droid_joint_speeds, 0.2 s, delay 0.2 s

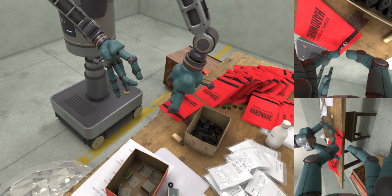R joints -36 94 23 108 -19 -45 134, 195 610 89, -3 88 -47, 1 -47 -88, 29, tips 0 -30 232, 37 164 207, 0 28 235, -37 164 206. L joints 63 47 -28 85 34 47 104, 182 828 41, 9 -22 -97, 88 47 -3, 19, tips 0 25 208, 37 -164 207, 0 -22 210, -37 -164 207. Torso joints 187. Camera 826 1182 691, -60 -47 -65, -65 76 5

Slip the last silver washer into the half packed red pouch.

[0.00, 0.00, 0.00, 0.00, 0.00, 0.00, 0.00, 0.85, 0.000, 0.000, 0.000, 0.000, 0.000, 0.000, 0.000, 0.000, 0.000, 0.000, 0.000, 0.000, -0.15, -0.10, 0.05, 0.33, -0.29, -0.56, -0.61, 0.90, 0.000, 0.000, 0.000, 0.000, 0.000, 0.000, 0.000, 0.000, 0.000, 0.000, 0.000, 0.000, 0.000]
